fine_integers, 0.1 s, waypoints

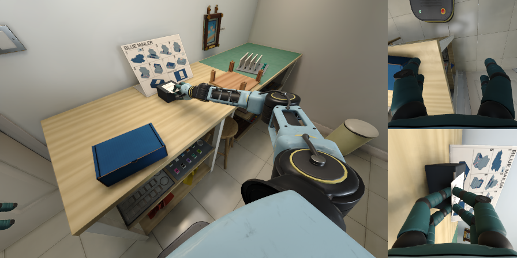R 720 -368 878, 93 12 -34, 34 5 94, 0, tips 18 -6 130, 19 7 130, -19 7 130, -19 -6 130. L 381 295 960, 0 -10 -99, -1 99 -10, 112, tips 19 66 131, 19 -66 131, -19 -66 131, -19 66 131. Base. Head -36 47. Camera 118 -47 1275, 55 -40 -73, -59 -81 0
71963,-36782,87778,13738,15783,11008,0,1843,-555,13000,1857,667,13038,-1857,653,13029,-1857,-611,13017,38061,29504,96027,106,-31360,1649,11170,1870,6622,13097,1857,-6606,13132,-1857,-6609,13102,-1857,6599,13095,0,0,0,-6297,8178

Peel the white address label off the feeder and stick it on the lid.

71889,-36792,87688,13842,15732,10984,2,1843,233,12650,1857,-833,12338,-1857,-747,12329,-1857,874,12218,38055,29544,96086,94,-31344,1690,11170,1868,6573,13158,1857,-6598,13138,-1857,-6601,13108,-1857,6653,13089,-10,34,0,-6158,8202
